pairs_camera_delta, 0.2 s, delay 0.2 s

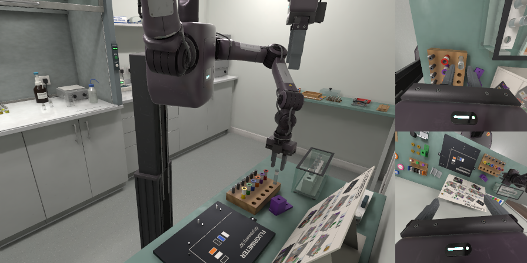R 211 -158 532, -2 92 38, 29 -36 89, 110. L 339 145 1014, -1 93 38, 74 26 -62, 29. Base. Camera 639, 2 -92 -38

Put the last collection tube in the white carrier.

R: position x=+0 y=+0 z=+0 | L: position x=+0 y=+26 z=+11 rotation rx=+0.1 ry=-0.1 rz=+0.1 grip=-17
